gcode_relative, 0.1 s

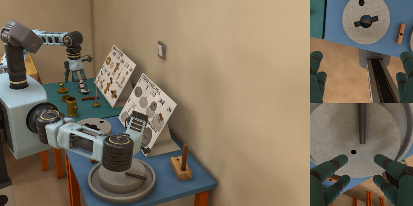R 359 -230 122, -16 26 -95, -85 -52 0, 38, tips 19 -28 131, 19 27 131, -19 27 131, -19 -26 131. L 368 184 320, 0 0 -100, 0 -100 0, 112, tips 19 66 131, 19 -66 131, -19 -66 131, -19 66 131. Base. Camera -311 -1269 1015, 56 70 -45, 79 -61 3

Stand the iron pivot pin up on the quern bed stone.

T1 G91 G1 X8.2 Y-13.7 Z-0.5 A3.9 B2.6 C0.1 S42.4
T1 M100 (middle) 0.0 -0.9 0.3
